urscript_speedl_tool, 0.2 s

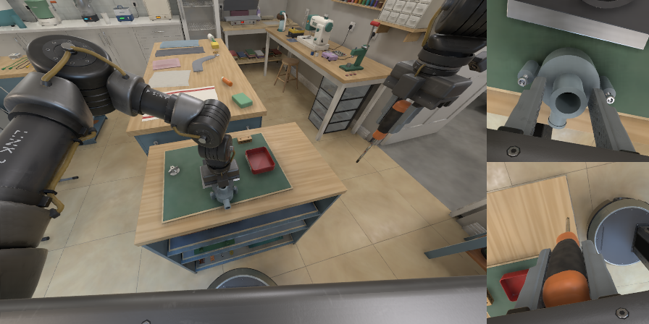R 354 241 326, 2 100 0, 27 0 -96, 29. L -72 504 304, 0 100 0, 96 0 28, 44. Base. Head -2 50. Camera 569, 0 76 65, 100 0 0

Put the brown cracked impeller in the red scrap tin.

speedl(in_tool([0.000, 0.000, 0.000, 0.00, 0.00, 0.00]), a=5) # right
rq_move(255) # right
speedl(in_tool([0.017, -0.004, -0.144, 0.00, 0.00, 0.00]), a=5) # left
rq_move(180) # left
set_base([0.000, 0.000, 0.00])
set_head([0.00, 0.00])
